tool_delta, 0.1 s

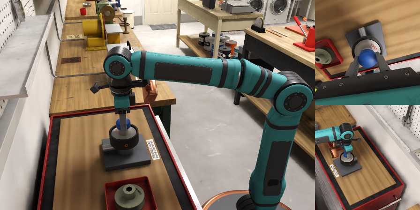R -116 539 783, 0 100 0, -16 0 99, 47. Camera 687, 0 51 86, 100 -1 0

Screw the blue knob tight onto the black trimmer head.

R500500500500500465511
